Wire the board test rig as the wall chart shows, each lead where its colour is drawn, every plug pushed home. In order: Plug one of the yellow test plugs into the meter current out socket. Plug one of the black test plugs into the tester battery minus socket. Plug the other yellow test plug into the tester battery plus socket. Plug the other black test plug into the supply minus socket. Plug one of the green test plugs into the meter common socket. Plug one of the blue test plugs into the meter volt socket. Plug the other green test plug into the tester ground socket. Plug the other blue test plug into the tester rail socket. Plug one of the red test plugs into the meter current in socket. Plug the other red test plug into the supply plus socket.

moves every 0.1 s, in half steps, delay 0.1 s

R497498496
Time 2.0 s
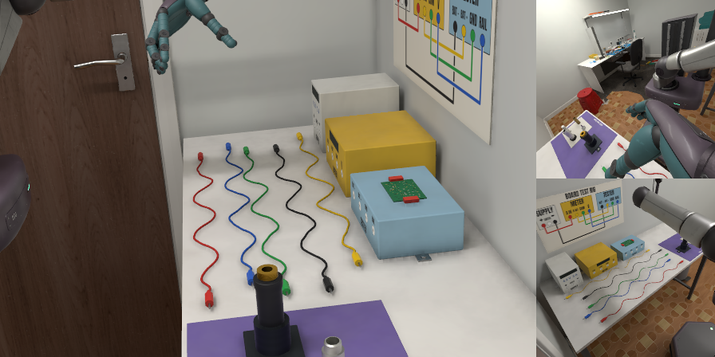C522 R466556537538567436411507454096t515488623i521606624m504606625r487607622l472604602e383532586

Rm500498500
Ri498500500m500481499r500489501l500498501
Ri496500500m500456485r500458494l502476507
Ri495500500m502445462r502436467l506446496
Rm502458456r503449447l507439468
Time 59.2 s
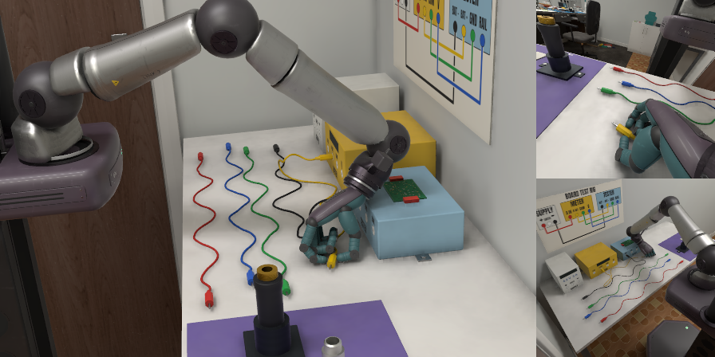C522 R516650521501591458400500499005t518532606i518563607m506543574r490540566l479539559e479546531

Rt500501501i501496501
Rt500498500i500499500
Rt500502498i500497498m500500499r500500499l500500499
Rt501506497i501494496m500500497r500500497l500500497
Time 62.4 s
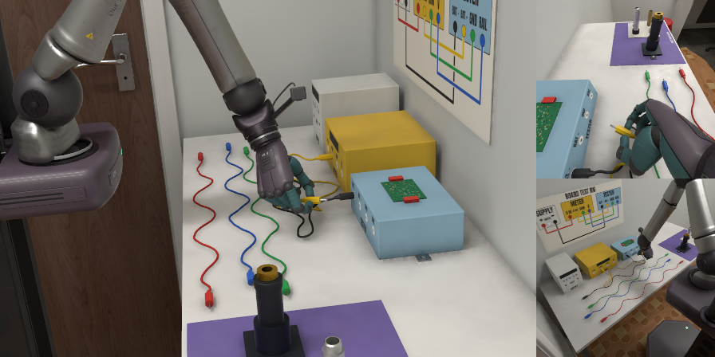C522 R509635551556580520484534407002t518534606i519558608m507545563r490543556l478542551e454506542

R514526508510458511500
R516522503508462512500
R513516499507468509500
R509510500506478507500
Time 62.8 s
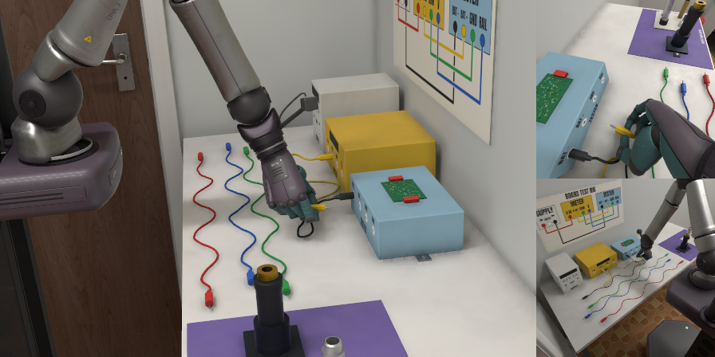C522 R511639554543582536503539408002t518534606i519558608m507545563r490543556l478542551e455508538

R504504500503486503500
hold
hold
hold
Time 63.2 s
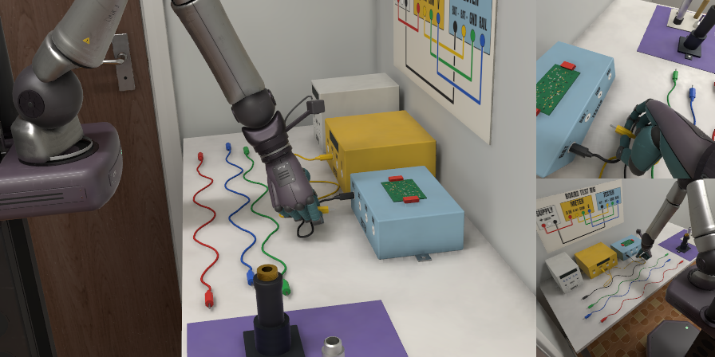C522 R512640554538583541510541409002t518534606i519558608m507545563r490543556l478542551e455509536

hold
R511500500
R523500501501496498500
R538500503501494498500
R546500505502492496500
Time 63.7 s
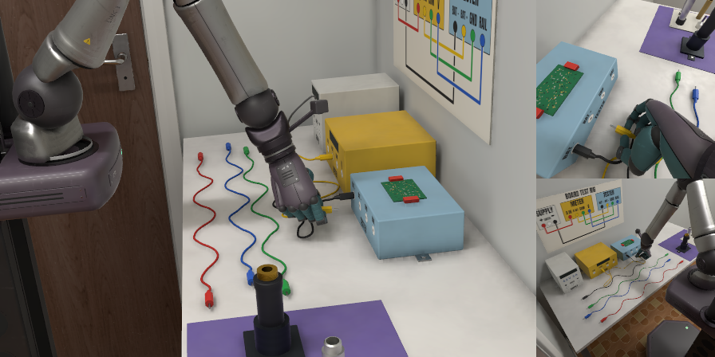C522 R515641554538583541511541409002t518534606i519558608m507545563r490543556l478542551e456510536

R546500505502494496500
R540500504500494496500
R530500502
R521498502
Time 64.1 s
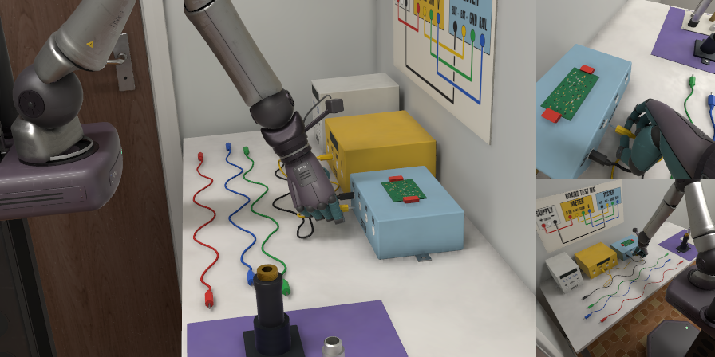C522 R522641555538582543515541410002t518534606i519558608m507545563r490543556l478542551e458512535

R513498501
R508498501
hold
hold
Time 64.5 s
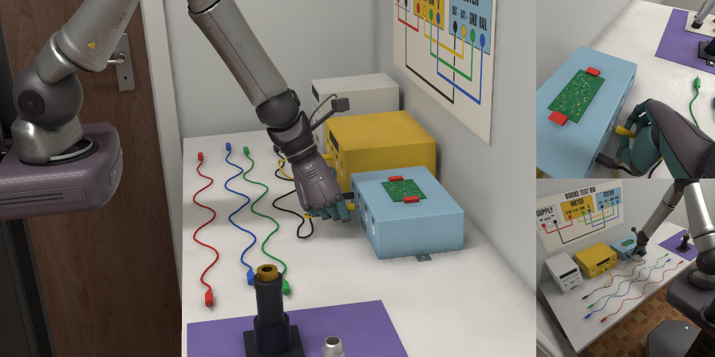C522 R525641555538582543515540410002t518534606i519558608m507545563r490543556l478542551e459513535

R502500501
Rt502505498i501495497
Rt502506498i501494497
Rt502507497i501493496
R504498500t503514493i503486492m500500501r500500501l500499501
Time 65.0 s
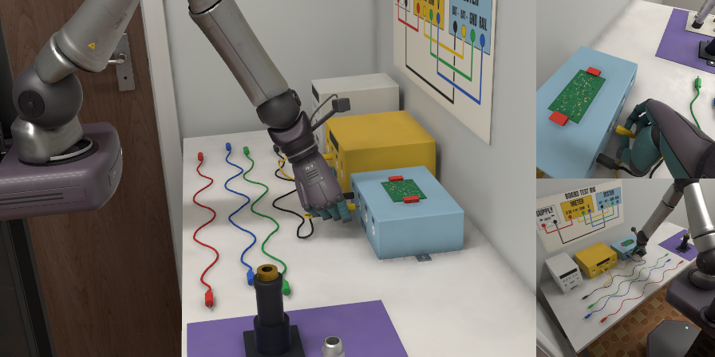C522 R525641555538582543515540410002t518534606i519558607m507545563r490543556l478542551e459513535

R513498501t504524485i505478484
R522498505t504528481i506475480
R527496507l501501500
R530494511t505527481i507474479m500500499r500500499
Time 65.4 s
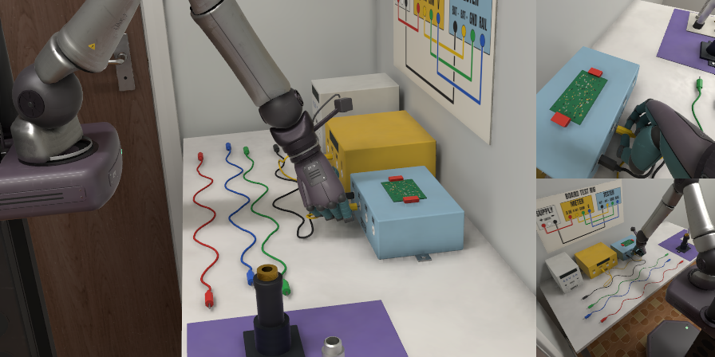C522 R526641555538582543516540410001t518536605i518558607m507545564r490543557l478541551e460514535

R534490512i507473479
R535492515
hold
R517496507
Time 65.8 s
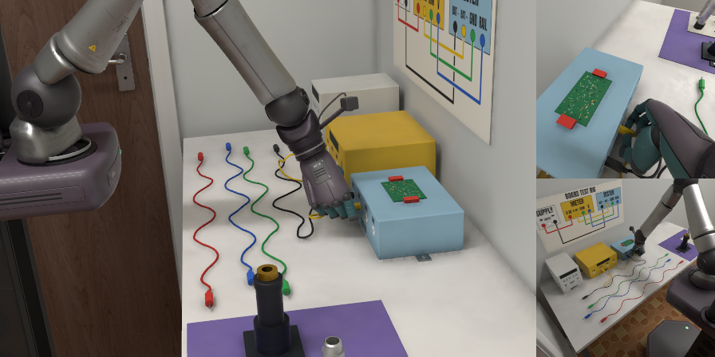C522 R528641556538582542514540410000t515538604i518560608m507545563r490543556l478542551e461515535

R501498498
R493500495
R493500495
hold
